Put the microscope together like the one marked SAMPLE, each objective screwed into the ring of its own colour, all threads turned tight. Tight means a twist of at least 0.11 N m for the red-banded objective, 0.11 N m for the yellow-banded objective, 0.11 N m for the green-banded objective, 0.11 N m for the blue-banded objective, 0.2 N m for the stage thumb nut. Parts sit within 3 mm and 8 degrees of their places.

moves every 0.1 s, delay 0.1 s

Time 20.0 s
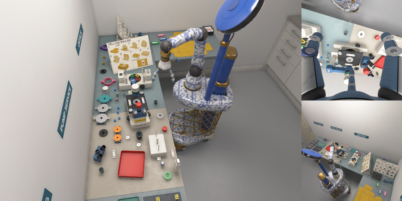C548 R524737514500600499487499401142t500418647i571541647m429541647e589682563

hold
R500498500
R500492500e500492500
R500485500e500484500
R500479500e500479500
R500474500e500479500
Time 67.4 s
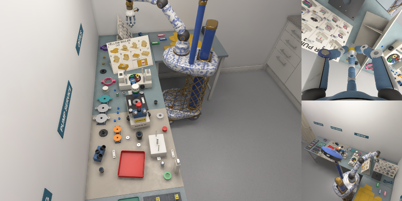C548 R450737702499600500519500402019t500482646i515508646m485508646e524671670

B495522575
B496521571
B496520567
B497517560
B497515552
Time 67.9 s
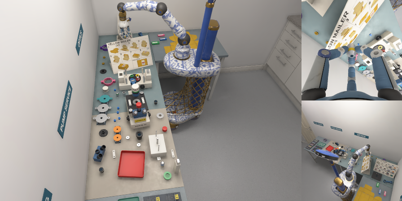C548 R441737647499600500547500412019t500482646i515508646m485508646e521671634

B498512542
B498509530
B499505518
B501504506
B507510500
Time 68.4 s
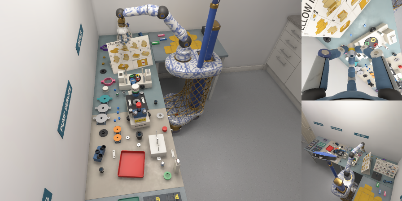C548 R441737628499600500556500417019t500482646i515508646m485508646e523671623

Rm525486484 B516523499
B523534499
B526538499
B523534499
B516524500
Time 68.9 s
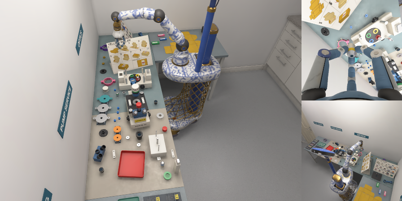C548 R432737610499600500555500417019t500482646i515508646m485508646e514671606

B507511500
hold
hold
hold
hold
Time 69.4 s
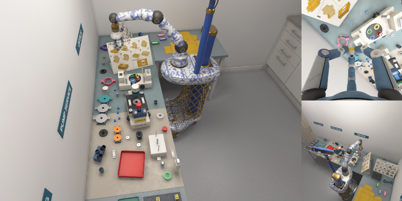C548 R431737608499600500555500417019t500482646i515508646m485508646e512671603

hold
hold
R507508498500499500500
R515518495500497500500
R524528491499490499500
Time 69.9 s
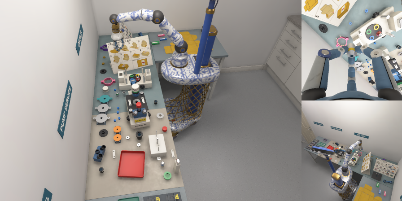C548 R432740607499600500556500417019t500482646i515508646m485508646e513671603

R530536489498483498500
R533541489497476498500
R535543489496472497500
R536543488495469497500
R535543488495469498500
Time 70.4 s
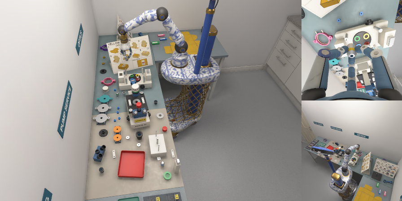C548 R451764600505600495587493451019t500482646i515508646m485508646e521665604

R534544488495471498500
R533544489495474498500
R527539491496481499500e492505512
R521534493497488500500e490506514
R513524495e491506510
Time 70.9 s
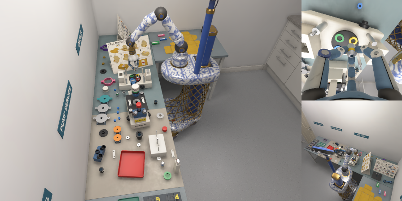C548 R467786595510599491599489491019t500482646i515508646m485508646e518667609

R507515497e493505506
R503507499500500500500
hold
hold
R499499500
R499500500
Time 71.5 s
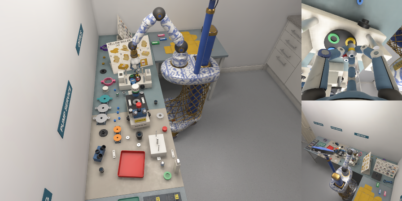C548 R469791594510599490599489493019t500482646i515508646m485508646e516668610

R499506500
R499511499e492507508
R499511499e492507510
R500508500t500516492i480488488m519490489e494505507
R500504500t500505498i493496497m507496497
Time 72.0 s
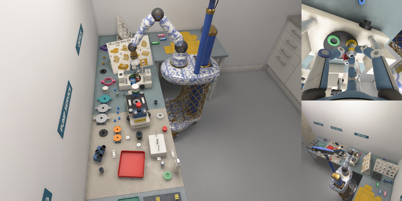C548 R468795594510599490599489492019t500482646i515508646m485508646e513671613

Rt500499500i501500500m499500500
Rt500498500m499500500
R500501500t500498500i501500500m499500500
Rt500497500i501500499m498500499
Rt500494500i505503499m495503499
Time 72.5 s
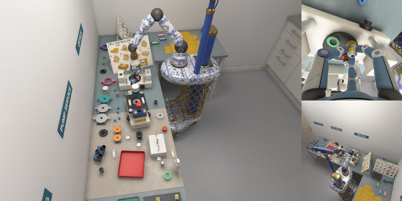C548 R469796594510599490599489492024t500480646i517510647m483510647e512671613

Rt500494501i507504500m493504500
Rm495503500
Ri503502501m498502501
R500499500500500501500t500499500
R500498499505500506500e507494493
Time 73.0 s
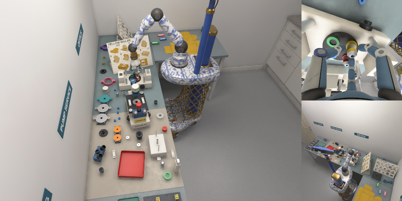C548 R469796594510599490599489492037t500474647i524514647m477513646e513671613

R501498499510500510500t500503500i497498500m502499500
R502498498508500508500t500505500i495497500m505497500
Rt500505500i495497500
Rt500505500i495497500m505497500
Rt500505500i495497500m505497500
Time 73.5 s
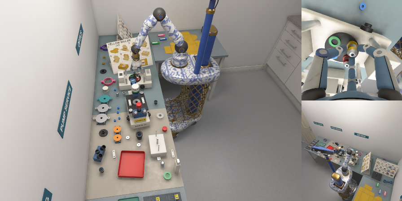C548 R469795593499600500600501492029t500478647i520511647m480512647e516668608

R500500500t500505500i495497500m505497500
Rt500505500i499499500m505497500
Rt500504498i493496497m506497497
Rt500511494i483490490m516491490
Rt500518490i475486484m524486484
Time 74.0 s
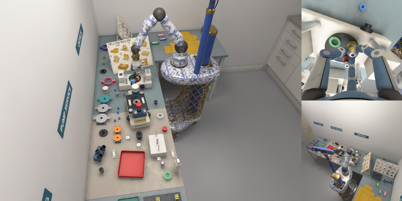C548 R469795594500600500600500492021t500483647i517510647m484510647e516668608

R500500500500504500500t500514493i480488488m519489488
R500499500500523500500i480489488
R500499500500544500500
R500499500500554500500t500515492i479489487m520489488
R500499500501556500500t500517491i476487485m522487486
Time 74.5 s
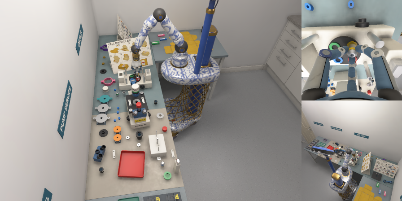C548 R469795594500600500580500440019t500484646i516509647m485509646e517668604

R500499500501556500500t500519490i474486483m524486484
R500499500500557500500t500519489i473485481m525485482
R500499500500557500500
R500499499500557500500m525486483
R500499499500556500500
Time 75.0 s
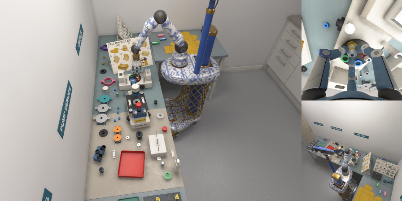C548 R469795594500600500488500401018t500483646i516508646m485508646e518668596

R499499499501557500500e503502481
R499499499501556500500t500520489i472487482
R499499499500556500500
R499499500500556500500
R499499500501556500500e503504480
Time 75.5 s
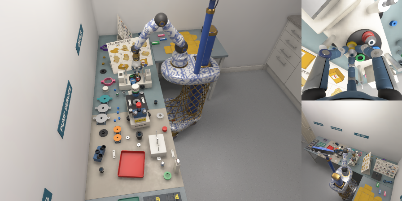C548 R469795594500600500412500453018t500483646i516508646m485508646e519669589

R499499499501556501500
R499499499500556501500
R499499500500556500500
R499499500501556500500e503508478
R499499500501556500500
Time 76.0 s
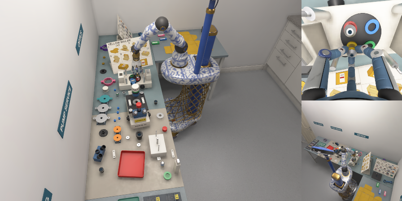C548 R469795593500600500421500562018t500483646i515508646m485508646e521672577

R499499500500557500500
R499499500500556500500
R499499500501557500500
R499499500501557500500e504513477
R499499501501556500500
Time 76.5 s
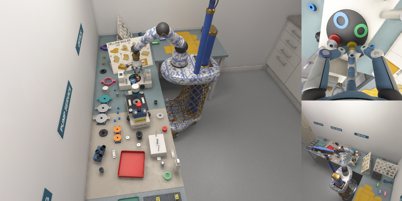C548 R469795593500600499516501599018t500484646i515509646m484508646e522678566

R499499501501557500500
R499499501501557500500
R500499501501556500500
R500499501501556500500i474485482e502517481
R500499501500557500500
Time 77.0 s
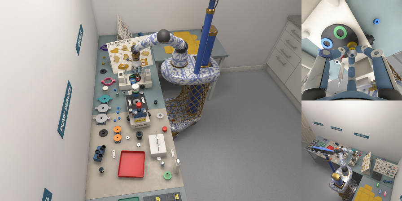C548 R469795593500600500594500534018t500484646i515509646m485509646e523686556

R500499501500556500500
R500499500501556500500
R500499500501553500500t500515493i479489488m520489488e502518484
R500499500500533500500t500505498i493496497m507496497
Rt500499500i500501500m499500500
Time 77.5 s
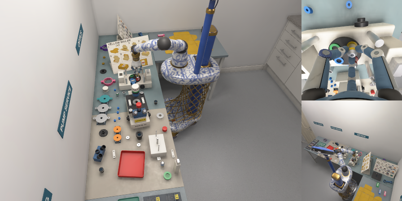C548 R469795593500600500584500446019t500483646i516509647m485509646e524693549

Rt500499500i500501500
Rt500498500i500501500m498500500
Rt500498499i501501499m498501499
Rt500494500i504503499m495503500
Rt500493500i506504499m494504500
Ri505503500
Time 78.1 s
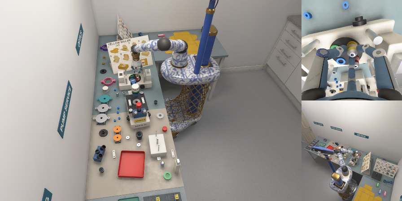C548 R468795593500600500584500446032t500476646i521512646m479512647e524693549

Rt500497500
hold
hold
R501497500500477500500
R501495500501454500500
R501493501500446500500
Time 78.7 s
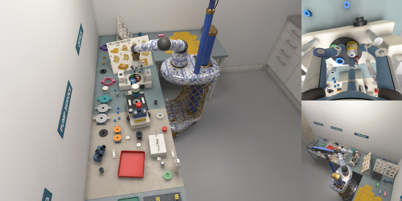C548 R469795593500600500594500467038t500474646i524514647m477514647e525690551

R500493501500446500500e503481515
R500496500500444500500e502483515
R501498499500444500500e500484516
R500499500500445500500
R500500500500445500500
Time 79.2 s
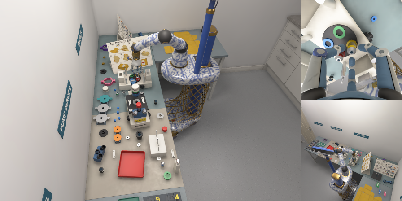C548 R469792593499600500577500563038t500474646i524514647m477514647e525680560

R500500500500445499500
R500499500500445499500
R500499501499445500500e498489519
R500500501499445500500
R500500500500445499500
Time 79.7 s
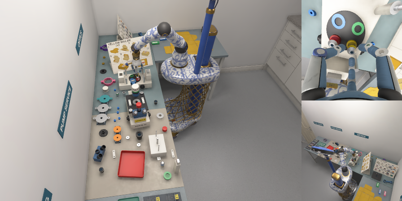C548 R469792593499600500495500600038t500474646i524514647m477514647e524675569

R500499500500445499500
R500500500500445500500
R501500500500445500500
R500499500500446500500
R500499500500445499500
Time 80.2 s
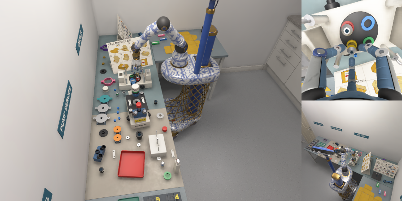C548 R469793593499600501412499547038t500474646i524514647m477514647e523670579

R500500500500445499500e497497515
R500500500500445500500
R500500500500445500500
R500500501500445499500
R499499500500446499500
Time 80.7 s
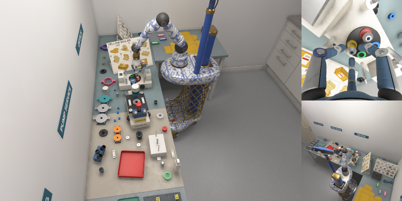C548 R469793594499600501420500440038t500474646i524514647m477514647e521667590

R500499500500445499500e498498513
R501500500500445499500
R500500500500445500500
R500500500499445500500
R501500500500445499500
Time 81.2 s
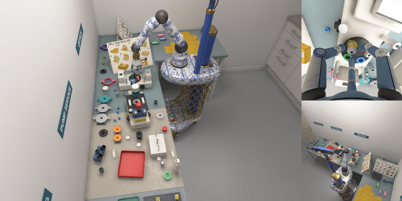C548 R469792593499600501512501401038t500474646i524514647m477514647e520666598

R500500500500445499500
R500500500500445500500e498500512
R500502501500446500500
R500505500500444500500t500502500i498499500m502498500
R500507500500445499500t500504500i496498500m504497500
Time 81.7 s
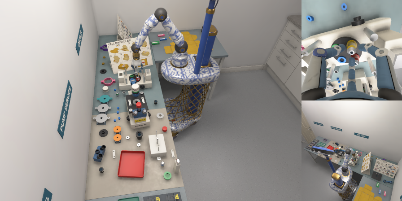C548 R469793594499600501591501459038t500474646i524514647m477514647e518667606

R500507500500449499500i496498500e492506522
R500503500499468500500t500504500i496498500m504498500e495504518
Rt500504500i496498500m505498500
Rt500504500i496498500m505498500
Rt500504500i496497500m505497500
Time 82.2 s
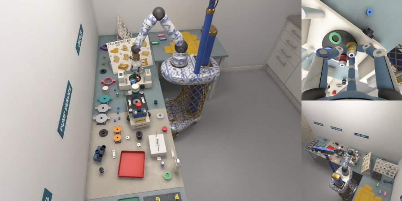C548 R469795594500600500598500518027t500479646i519511647m482511647e516668612

R500500500500504500500t500499500i496497500m502498500
R500500500500523500500t500499500i499499500e500501500
R500501500500544500500t500508497i490495495m511493494
R500500500500554500500t500516493i481490488m520488488
R500500500501555501500t500522489i474486482m527483481
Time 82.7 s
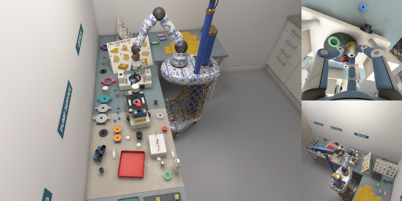C548 R469796594500600500597500474020t500481646i516508646m485510647e516668609

R500500500501555501500t500520489
R500499500500556500500m525483482
R500499500500556500500
R500499501500556500500
R500499501500555500500
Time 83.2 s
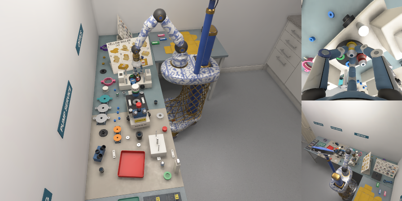C548 R469796593499600501526501404018t500483646i515507646m486510646e517668601

R500499501500554500500
R500499500500555500500
R500499500500555500500
R500499500501556500500e503501480
R500499501501555500500i474488483m524482482
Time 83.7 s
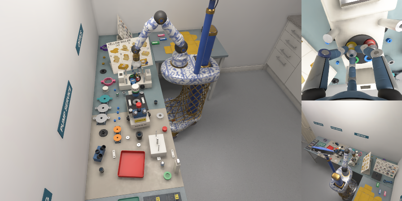C548 R469796593500600500431500428018t500483646i515507646m486510646e518668593

R500499501500555501500
R500499501500555501500
R500499500500555500500
R500499500500555500500
R501499501500555500500e504505480
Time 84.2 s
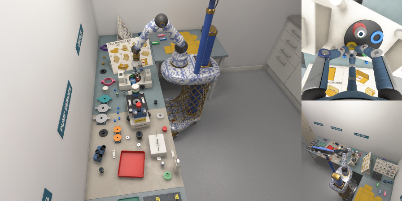C548 R469796593499600500401499513018t500483646i515508646m486510646e519669586

R501499501500554500500
R501499500501554500500
R501499500501555500500
R501499500500556501500
R500499500500555501500
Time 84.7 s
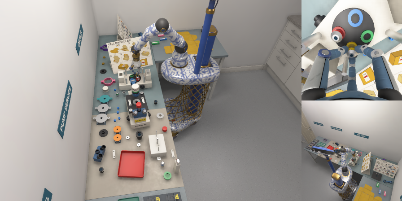C548 R469796593500600500470500596018t500483646i515508646m486510646e521674574

R500499500500555500500
R500499500500555500500
R500499500500555500500e504513477
R501499500501556500500
R500499500501555500500
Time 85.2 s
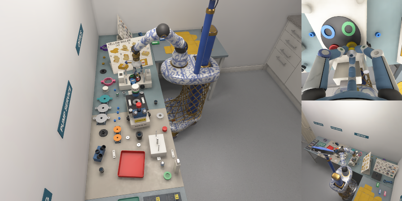C548 R469796593500600500559501581018t500483646i515508646m486510646e522678565

R500499500500554501500
R500499500500555501500e503516480
R500499500500555500500e503520477
R500499500500555500500
R500499500500552500500t500515493i480491489m519486488
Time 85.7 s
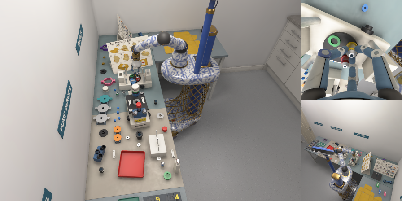C548 R469796593499600500598501480018t500483646i515508646m486510646e524689552

R500499500501532500500t500505498i493497497m507495497
Rt500499500i501500500m499500500
Rt500499500i501500500m499500500
Rt500498500i501501500m498500500
R500500500500500500500t500498499i501501499m498501499
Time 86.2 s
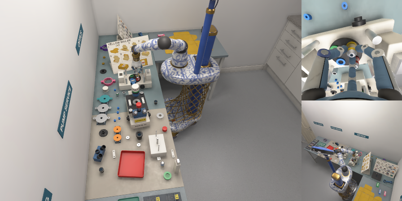C548 R469796593499600501583501444023t500480646i518509647m484511647e525691550

Rt500494499i505503499m494503499
Rt500494500i506505499m493503499
Ri505504500m494502500
Rt500498501
Ri501501501
Ri500500501
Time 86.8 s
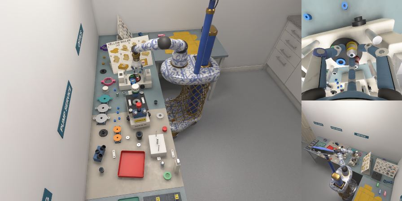C548 R469796593499600501583501444038t500473646i523514647m477514646e525691550

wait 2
R500497501499476500500
R500494501499453500500e500484513
R500492501499444500500e502482515
R501493500500444500500
R500496500500443500500
